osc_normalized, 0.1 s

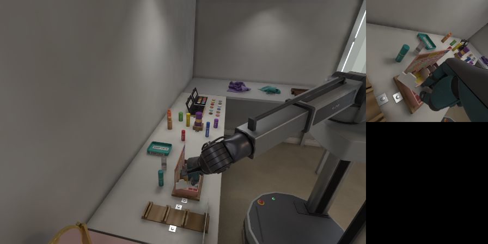R 649 356 872, 4 -3 -100, 44 -90 4, 0, tips 15 41 122, 23 55 121, 7 54 123, -8 28 64, -17 31 56. Base. Camera 602 887 1391, 15 -88 -46, -98 -18 2

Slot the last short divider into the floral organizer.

[-0.007, -0.063, -0.015, -0.005, -0.002, -0.116, 1.00, 0.000, 0.000, 0.000, 0.000, 0.000, 0.000, 0.000, 0.000, 0.000, 0.000, 0.000, 0.000, 0.000, 0.000, 0.000, 0.000, 0.000, 0.000]
